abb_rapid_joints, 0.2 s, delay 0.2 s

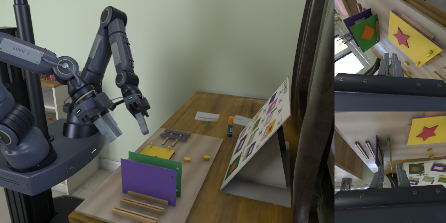R joints -10 -4 9 124 -51 35 48, 440 -189 163, 64 0 -77, 0 100 0, 26. L joints -14 20 12 126 3 -8 28, 454 -19 108, 58 -57 -58, 0 72 -70, 6. Torso joints 337. Base. Camera 838 -817 510, -33 88 -35, 93 36 1
T_ROB_R: MoveAbsJ [-9.6,-3.5,8.7,123.9,-51.3,34.8,48.4], vmax, fine, tool0;
T_ROB_R: g_MoveTo 26.1;
T_ROB_L: MoveAbsJ [-14.2,19.8,12.3,126.0,3.4,-7.7,28.4], vmax, fine, tool0;
T_ROB_L: g_MoveTo 5.6;
Set_torso [337.3];
Set_base [0.0,0.0,0.0];

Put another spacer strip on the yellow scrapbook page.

T_ROB_L: MoveAbsJ [-23.9,17.5,-4.0,115.7,-2.2,18.5,25.3], vmax, fine, tool0;
T_ROB_L: g_MoveTo 7.8;
